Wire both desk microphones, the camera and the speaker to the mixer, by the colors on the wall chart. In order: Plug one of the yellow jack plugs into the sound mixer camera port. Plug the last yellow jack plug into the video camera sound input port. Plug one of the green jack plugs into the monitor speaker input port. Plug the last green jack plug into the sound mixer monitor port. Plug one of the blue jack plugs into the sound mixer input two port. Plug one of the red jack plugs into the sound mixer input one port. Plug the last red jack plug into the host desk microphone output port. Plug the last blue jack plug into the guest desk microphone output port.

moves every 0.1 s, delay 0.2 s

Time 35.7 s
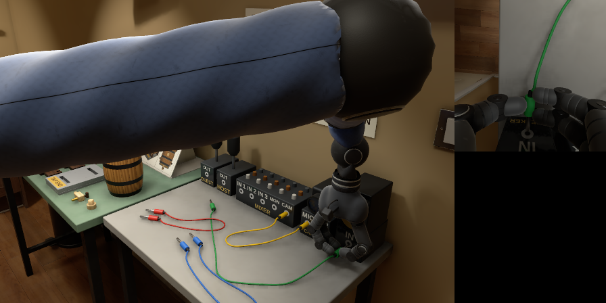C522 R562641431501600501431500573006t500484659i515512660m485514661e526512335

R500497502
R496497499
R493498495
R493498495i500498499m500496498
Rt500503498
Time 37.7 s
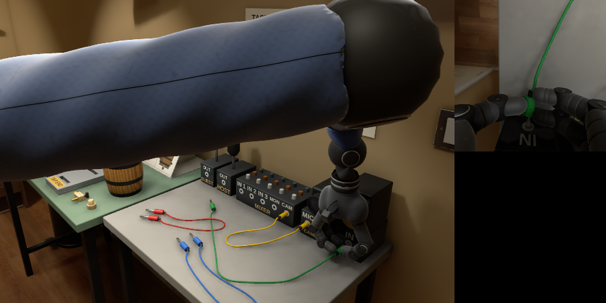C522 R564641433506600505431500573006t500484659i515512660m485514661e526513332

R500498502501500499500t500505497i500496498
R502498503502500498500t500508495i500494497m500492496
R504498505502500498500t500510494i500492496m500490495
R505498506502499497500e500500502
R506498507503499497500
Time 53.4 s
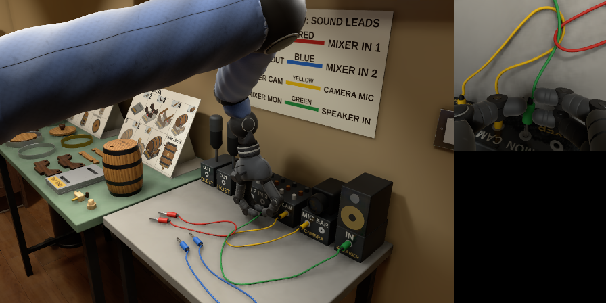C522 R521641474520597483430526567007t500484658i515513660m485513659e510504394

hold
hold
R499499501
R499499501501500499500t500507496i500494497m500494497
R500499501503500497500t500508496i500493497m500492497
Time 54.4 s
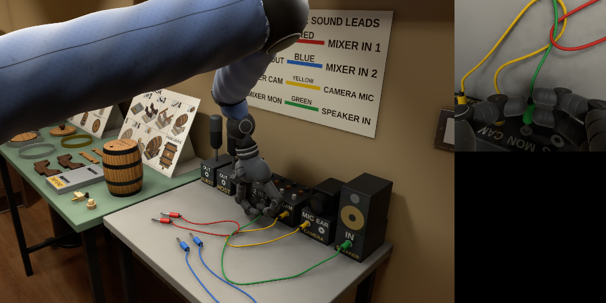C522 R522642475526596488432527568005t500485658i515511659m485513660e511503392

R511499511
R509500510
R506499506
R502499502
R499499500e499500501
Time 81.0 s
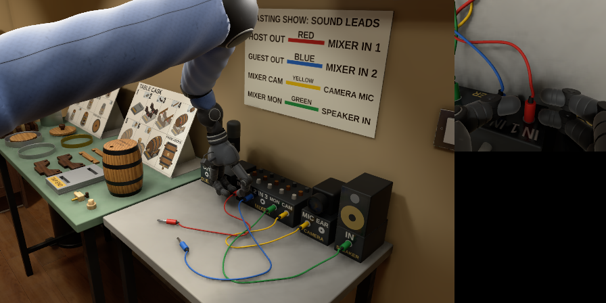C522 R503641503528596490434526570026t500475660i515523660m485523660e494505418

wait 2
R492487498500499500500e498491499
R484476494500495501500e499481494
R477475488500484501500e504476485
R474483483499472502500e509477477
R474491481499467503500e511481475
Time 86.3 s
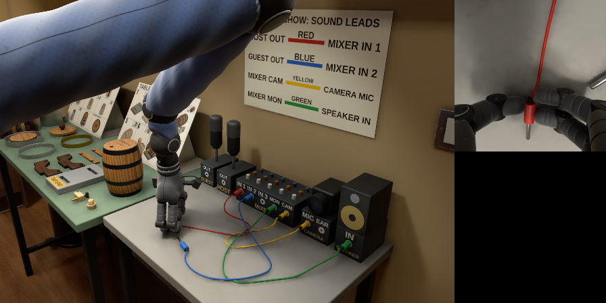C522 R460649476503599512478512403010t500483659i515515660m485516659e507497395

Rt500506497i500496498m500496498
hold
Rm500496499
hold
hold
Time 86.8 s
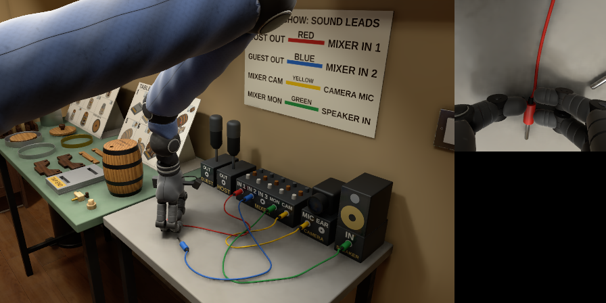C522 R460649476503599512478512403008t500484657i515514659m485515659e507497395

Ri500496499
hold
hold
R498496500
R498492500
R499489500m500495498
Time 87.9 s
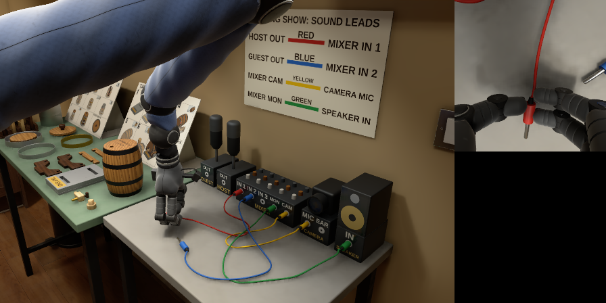C522 R460643476503599512478512403007t500484658i515513660m485515660e507493393

hold
hold
hold
R500489503500507500500
R502480508500516501500e497491499
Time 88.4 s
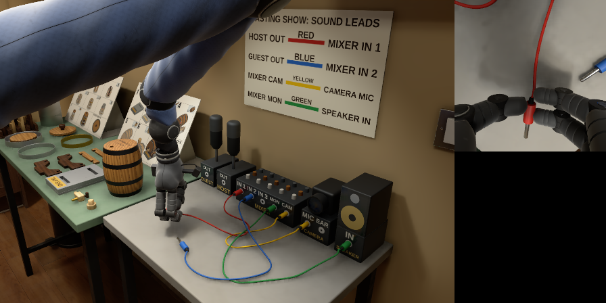C522 R460641476503599512478512403007t500485658i515513660m485515660e506491392

R505480514499525501500
R507485517498530501500
R508490519498533501500
R509494519499534501500
R508496518499533502500e497511512
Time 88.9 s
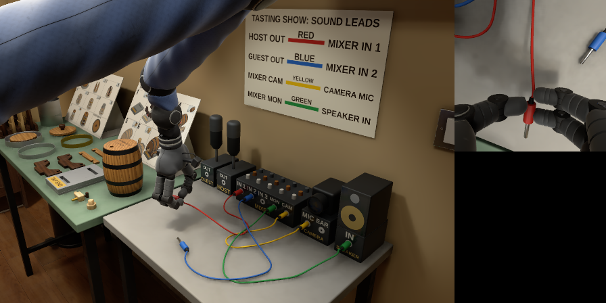C522 R463633482505599508442510419007t500485658i515513660m485515660e505489394

R508497517499533502500e497511512
R507497517500533501500e498513512
R507498517500533501500e500516510
R507500517500533502500e500517510
R508500517500533502500e501517508
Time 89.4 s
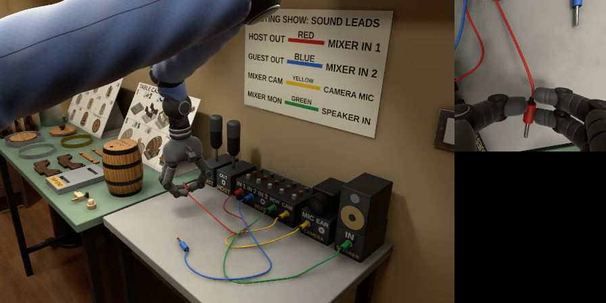C522 R468632492506600503406506468007t500485658i515513660m485515660e503494400

R508500517501533501500e501517508
R508501517501533501500e501519508
R509501518501533501500e500518508
R510504519502533501500e500520508
R513508521502532501500e500523509
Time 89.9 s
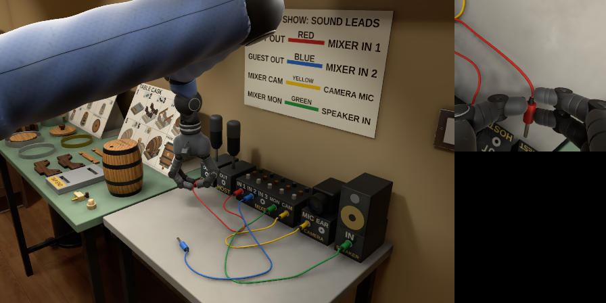C522 R473632501503600501404503529006t500485658i515513660m485515660e503502404

R514513522502529501500e499526511
R512516518501519500500e497523512
R508516513e497516509
R504508507
hold
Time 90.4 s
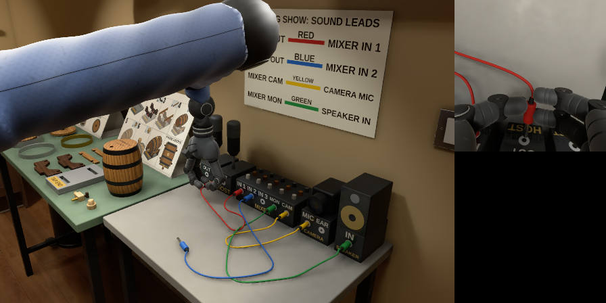C522 R480639511502600501428500569006t500485658i515513660m485515660e503513409

R499499499
hold
hold
Ri500496498m500495498
hold
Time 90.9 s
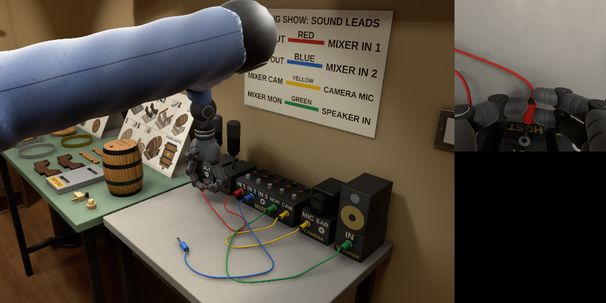C522 R481641512502600502428500569006t500485658i515513660m485515660e502514411

R499500501501500500500
R501501501502499499500
R502501502501498499500
R503500503
R503499504
R503499504501500499500
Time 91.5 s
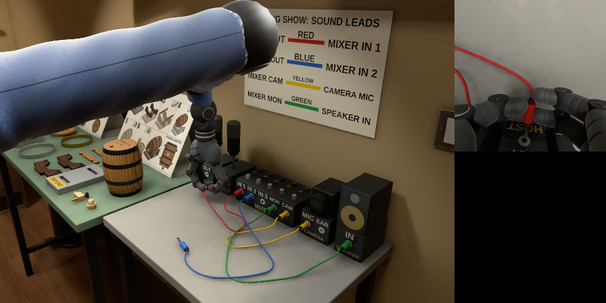C522 R482641512503600503427500568006t500485658i515512660m485515660e503515410

R503498504
R504498504
R503498504m500495498
R500499502
hold
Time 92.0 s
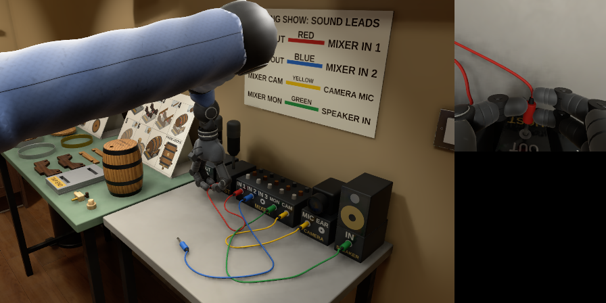C522 R485641514503600504426500568006t500485658i515512660m485515660e502515411

hold
R499499501501500498500t500507497i500494497m500493497
R500499502503500496500t500509496i500493496m500492496
R501499502504500496500m500491496
R502499503504500496500i500492496
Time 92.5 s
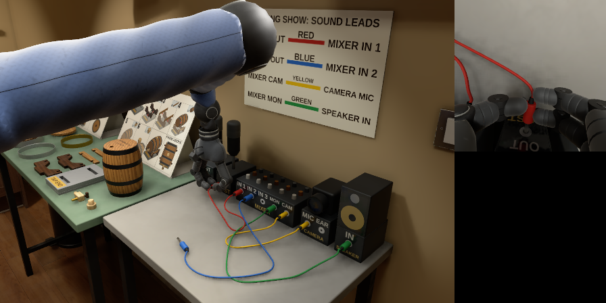C522 R485642515505600505426500568006t500485658i515512660m485514660e502515411

R504499505503500497500t500509495
R505499506
R506499507
R507499508
R509499509
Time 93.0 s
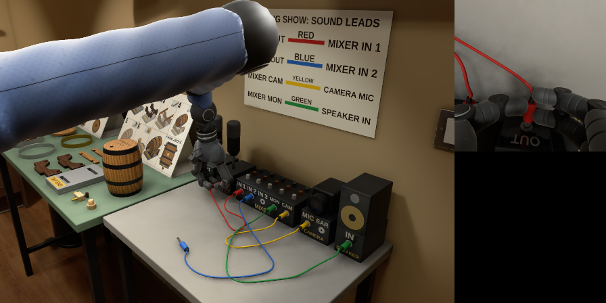C522 R487642516510599510426501567005t500486658i515512660m485514660e503515410

R509499510
R506499507
R503499504
R501499502
R499499500
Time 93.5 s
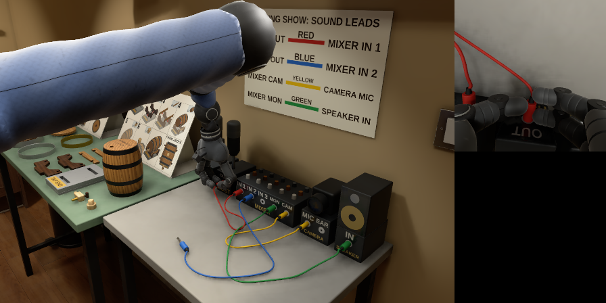C522 R489642519510599510426501567005t500486658i515512660m485514660e502516411

R498499500
hold
hold
Rt500507496i500494497m500493496
Rt500500498i500501498m500499498
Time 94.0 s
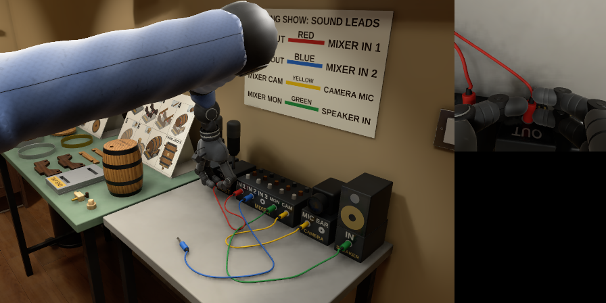C522 R489642518510599510426501568005t500485658i515512660m485514660e502516411

Rt500492501i500509500m500507499
Rt500490502i500511500m500509500
R499499500t500490503i500511502m500509501
Rt500495500i500506501m500505501
Rt500499499i500502500
hold
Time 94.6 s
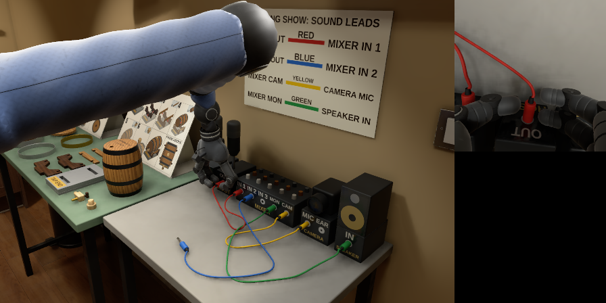C522 R489642519510599510426501568025t500475660i515523660m485523660e502516411

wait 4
R494487496e499492499
R489477490499499500500e501483493
R486475478499493500500e506481485
R485482466498487500500
R486490458497482500500
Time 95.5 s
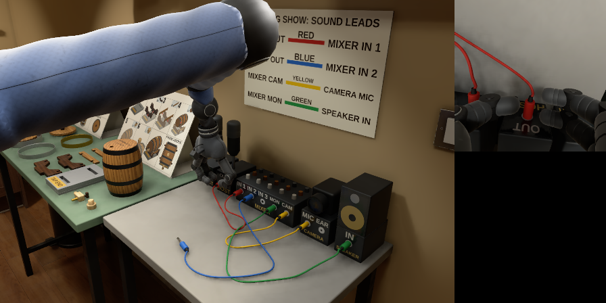C522 R487637517510599510426501567026t500475658i515524660m485524660e503511409

R488495454496479500500
R488498453495476499500e512487473
R488498453495474499500e510486474
R488499453495473499500e509487475
R489500453495473498500e509489474
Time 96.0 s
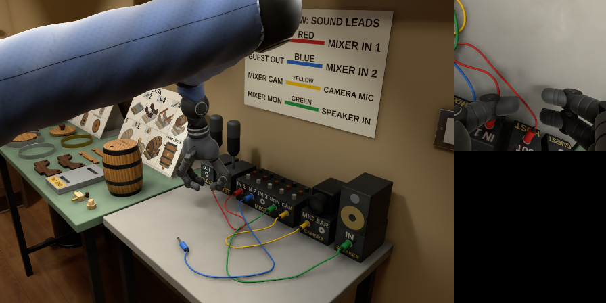C522 R480632495508599509408504539026t500475658i515524660m485524660e509503394

R490500453496473498500e508489474
R489501452496473498500e507490475
R490501453496474497500e507491475
R489504453496476497500e507496477
R489507455497480498500e508499476
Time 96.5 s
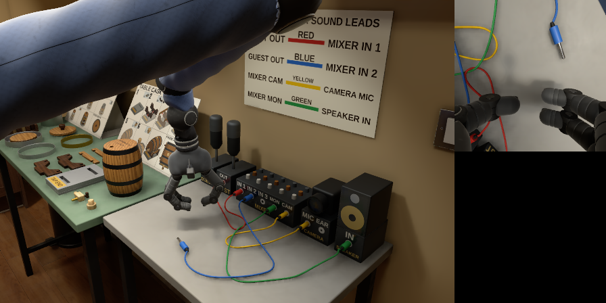C522 R475632470509599506401509490026t500475658i515524660m485524660e513495380

R490511457498483498500e508502478
R492515470498489499500
R496516484499494499500
R498511494499498500500
hold
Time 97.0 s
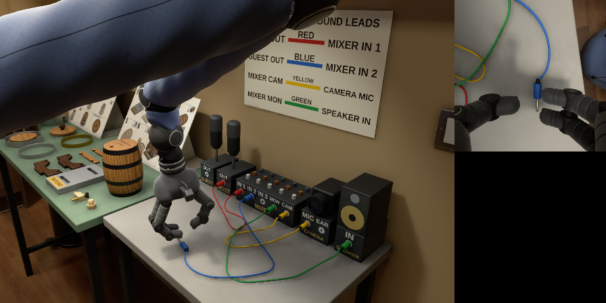C522 R470637447511599506411512456026t500475658i515524660m485524660e516494369

hold
hold
R500507499500498500500t500502500m500499500
R501516499500496499500t500504499i500498499m500497499
R501519499t500502500i500499500m500499500
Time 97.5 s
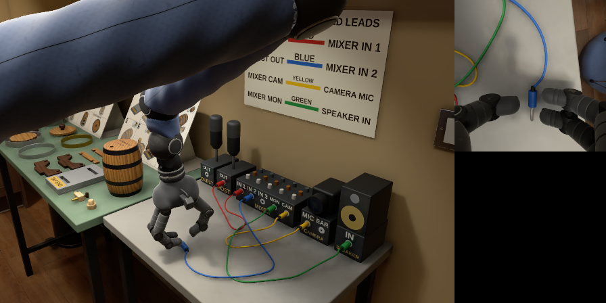C522 R470640446511599506412512455026t500475658i515524660m485524660e517496369

R500515500500498500500t500503499i500497499m500497499
R499510500500499500500t500505498i500496499m500496498
R498506499t500498500i500501500m500500501
Rt500497501i500501501m500501501e501501499
Ri500502502
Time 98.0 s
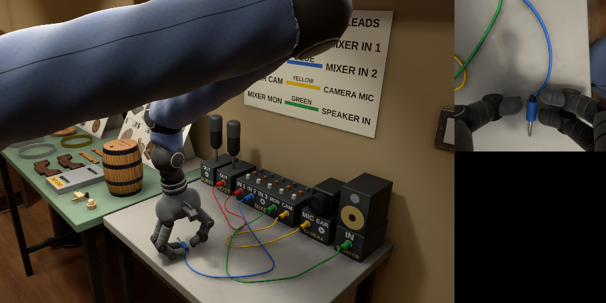C522 R471648445511599506414512451019t500480657i515521659m485520659e519503370

Rt500499501i500502503
hold
hold
hold
Rt500506500i500495500m500495500
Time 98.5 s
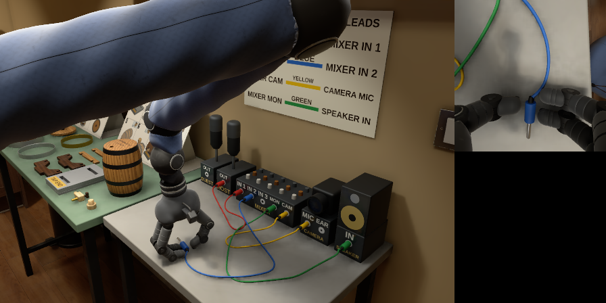C522 R471649445511599506414512451022t500477658i515521660m485521660e519502371

hold
Ri500495500
Rt500503500i500495500m500495500
Rt500498500i500500501m500500501
Rt500501498i500498499m500498499
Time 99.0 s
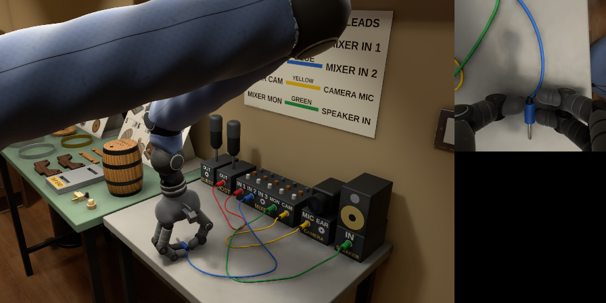C522 R471649445511599506414512451012t500482659i515517660m485517660e519502371

Rt500504497i500496498m500496498
Rt500506498i500495498m500495498
Rt500505498
Rt500503499i500497499m500497499
Ri500498499m500498499
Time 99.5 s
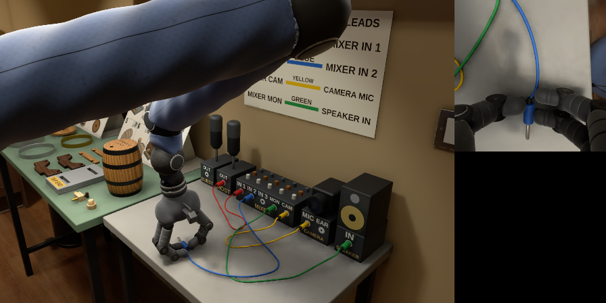C522 R471649445511599506414512451009t500483658i515514660m485514660e519502371

hold
Rt500502499
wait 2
R499495500
R498491500
R498489501
R499488501t500503499i500497499m500497499
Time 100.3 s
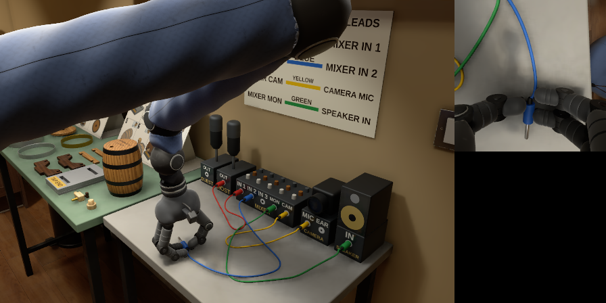C522 R471649445511599506414512451009t500483658i515514660m485514660e518502371

R499483500
R499480500t500504499
R499486500t500504498i500496498m500496498
Rt500505498m500495498
Ri500496498
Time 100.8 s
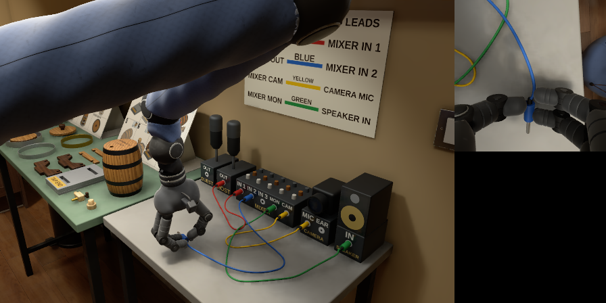C522 R471641445511599506414512451008t500484658i515513660m485514660e518497368

hold
R498497502500501500500i500496498
R497488509500504500500e497494504
R497480520501507501500e494488507
R496481534501513502500
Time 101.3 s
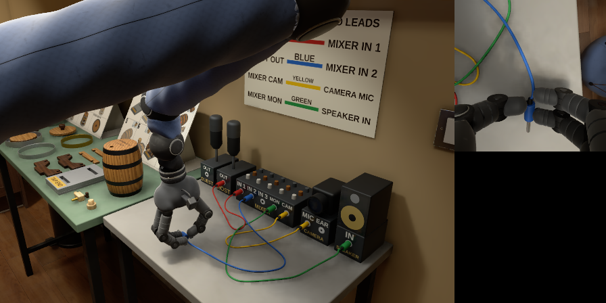C522 R471640445511599506414512451007t500484658i515513660m485514660e518496368

R494487544501518503500
R493492550502523503500
R494494551503525503500e491509531
R494496551504527503500e490511531
R493497550505529502500e490514531
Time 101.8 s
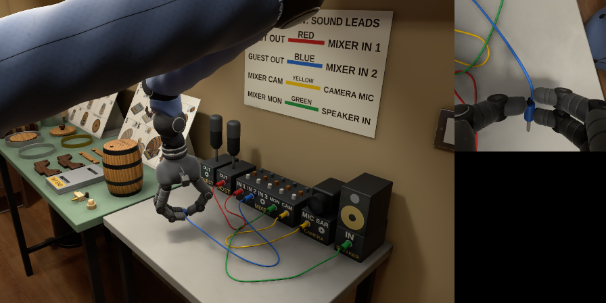C522 R469633464508600505403509476007t500484658i515512660m485514660e513494380

R492498549505530502500e490516530
R493498549506529501500e489516530
R493500550506529501500e487518532
R493501551506528500500e484516534
R494502551505526500500
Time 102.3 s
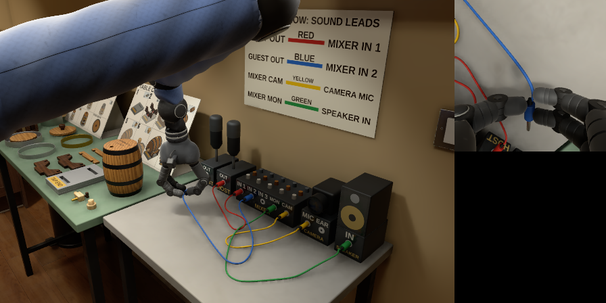C522 R467632491508599508405505529007t500484658i515512660m485514660e507500397

R495503550505523499500
R498509548504519499500t500505497
R501514544504515499500
R504516533503509499500
R505514520m500494497
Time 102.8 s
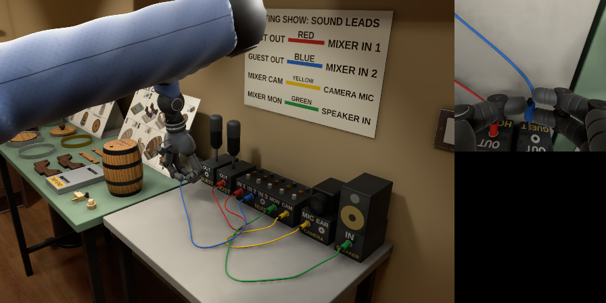C522 R465635518511599511427501569006t500484658i515512660m485514660e497509416

R504508508
hold
hold
hold
R499501500504500495500e498497502
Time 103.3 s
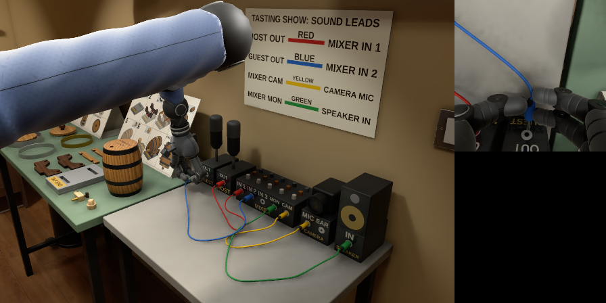C522 R467641528513598512433500575006t500484658i515512659m485514660e493516423

R500502500507500491500
R501500501506500493500
R503500502
R504499504
R503499504
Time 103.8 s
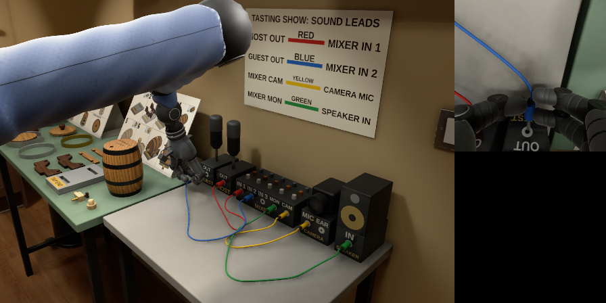C522 R468641528521596519433500574006t500484658i515512659m485514660e493514423

R503499504
R503499504
hold
hold
hold
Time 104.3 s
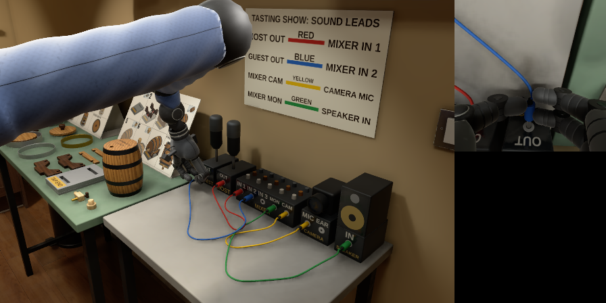C522 R470641530521596519433500574006t500484658i515512659m485514660e493514423

R500499502500499500500t500508496i500495497m500492496
R501499502500498500500t500509495i500494497m500491496
R502499503500497500500
R504499504500497499500t500509495i500494497
R505499505
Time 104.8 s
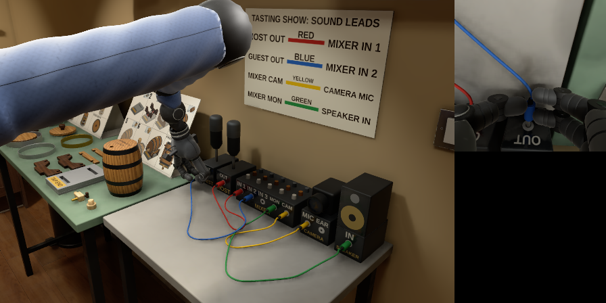C522 R471641531521596520432500573006t500485658i515511659m485514660e493514423

R505499506m500490495
R506499507
R508499508
R509499509500500500500
R508499508
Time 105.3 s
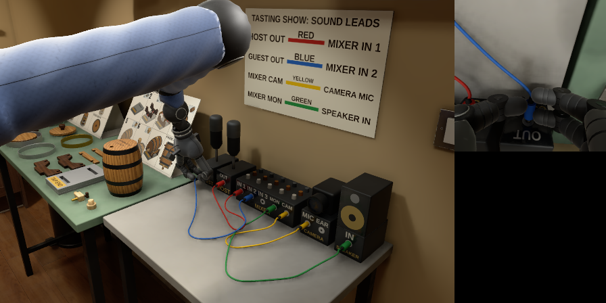C522 R473641533521596520430500572005t500485658i515511659m485515661e493515423

R506499506
hold
R501499502
R499499500
R498499499
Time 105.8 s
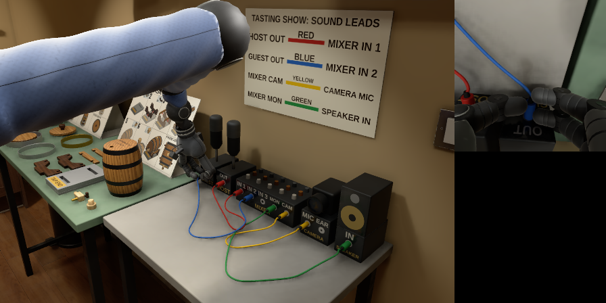C522 R475641534521596520430500572005t500485658i515510659m485514660e492515424

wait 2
Rt500508496i500496498m500492496
Rt500501499i500503500m500499498
Rt500493501i500510501m500506499
Rt500490502i500512501m500509499
Rt500489502i500512501m500509500
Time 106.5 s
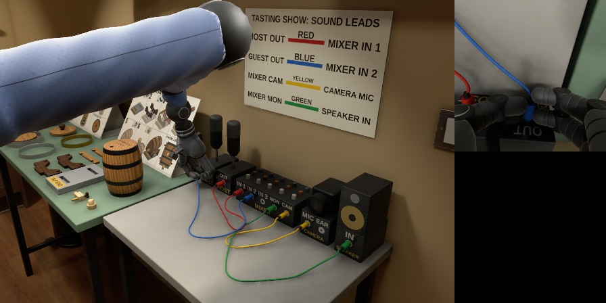C522 R474641534521596520430500572006t500485658i515511659m485515661e493515423

R499499500t500495500i500506501
Rt500499499m500502501
hold
Ri500499500
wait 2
R493488495e499492499
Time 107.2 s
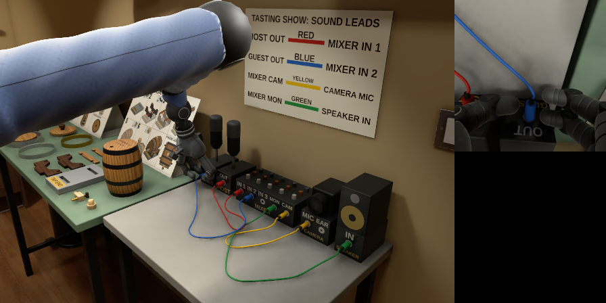C522 R475641534521596520430500572027t500475659i515524660m485524660e493515423

R487476489499500501500
R483467481498500502500
R482464475495501504500
R485463471493501507500e506480486
R488463470492501508500e506476483
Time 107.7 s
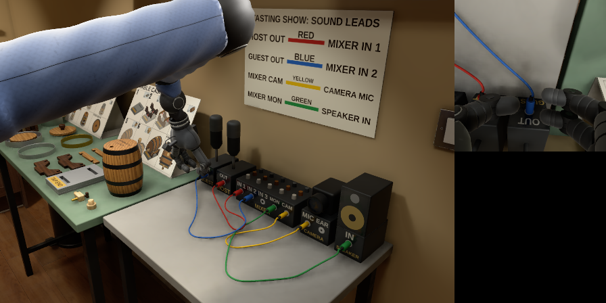C522 R469631528519596518430500572026t500475659i515523660m485524660e494509420

R490463468492501508500e501465483
R490463468492502508500e500465483
R490462468492502508500e504474481
R491464468493501508500e502474481
R493471474495500505500e497470484
